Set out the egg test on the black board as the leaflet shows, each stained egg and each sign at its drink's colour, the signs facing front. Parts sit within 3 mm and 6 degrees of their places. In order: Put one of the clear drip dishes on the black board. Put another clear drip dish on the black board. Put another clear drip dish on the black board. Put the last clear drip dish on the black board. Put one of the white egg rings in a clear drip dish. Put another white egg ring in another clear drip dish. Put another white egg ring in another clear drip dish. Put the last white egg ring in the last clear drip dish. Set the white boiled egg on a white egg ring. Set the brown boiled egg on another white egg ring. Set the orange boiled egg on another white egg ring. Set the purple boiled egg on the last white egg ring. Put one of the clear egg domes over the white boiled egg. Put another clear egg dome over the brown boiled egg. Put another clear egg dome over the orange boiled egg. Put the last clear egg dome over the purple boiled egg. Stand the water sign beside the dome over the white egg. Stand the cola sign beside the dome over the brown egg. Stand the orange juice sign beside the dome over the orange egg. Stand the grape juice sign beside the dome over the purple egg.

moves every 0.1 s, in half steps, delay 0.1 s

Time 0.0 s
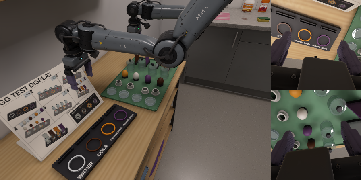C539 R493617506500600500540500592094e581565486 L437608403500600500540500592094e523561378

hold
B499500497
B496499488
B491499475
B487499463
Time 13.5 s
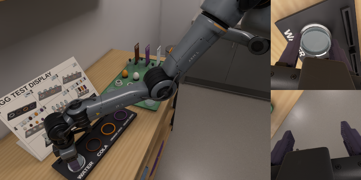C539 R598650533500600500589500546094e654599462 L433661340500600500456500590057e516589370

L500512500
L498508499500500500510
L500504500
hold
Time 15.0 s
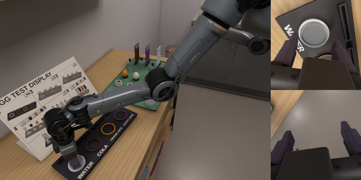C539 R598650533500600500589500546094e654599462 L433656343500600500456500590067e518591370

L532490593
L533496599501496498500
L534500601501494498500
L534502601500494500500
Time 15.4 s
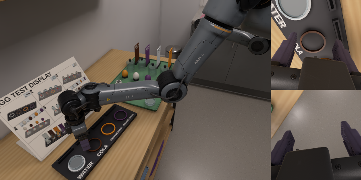C539 R598650533500600500589500546094e654599462 L440653361500600500454500589073e528597376

L533504601500494500500
L533504599501494498500
L533504599501494498500
L532504600500494500500
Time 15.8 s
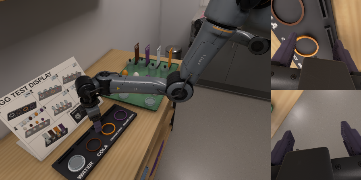C539 R598650533500600500589500546094e654599462 L448653384500600500450500586073e535600380

L532504600500494500500
L535506600503492499500
L533504599503494499500
L532504600500494500500
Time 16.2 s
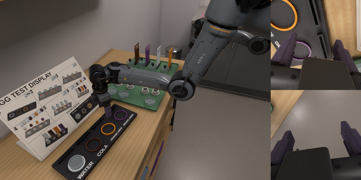C539 R598650533500600500589500546094e654599462 L454654403500600499446500584073e539601384

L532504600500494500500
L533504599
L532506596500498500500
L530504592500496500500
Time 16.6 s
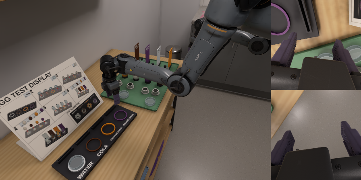C539 R598650533500600500589500546094e654599462 L463655428500600500442500581073e540601390

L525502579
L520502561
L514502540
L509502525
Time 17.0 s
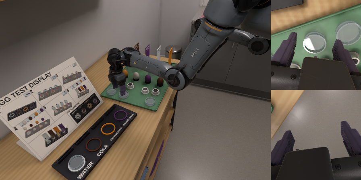C539 R598650533500600500589500546094e654599462 L468656445500600499441500580073e539600397

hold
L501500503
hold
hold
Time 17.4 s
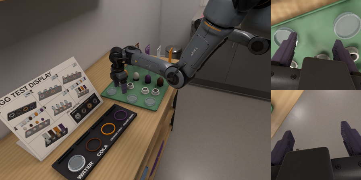C539 R598650533500600500589500546094e654599462 L470656448500600500441500580073e539599399

L509500494
L523500487500496500500
L543500475500488500500
L555500467500480500500
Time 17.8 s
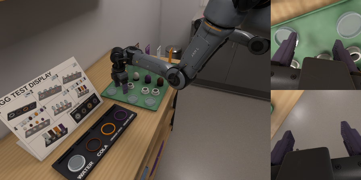C539 R598650533500600500589500546094e654599462 L472656447500600500440500580073e541600397

L559502465501480498500
L552500469501482498500
L538500479
L522500488
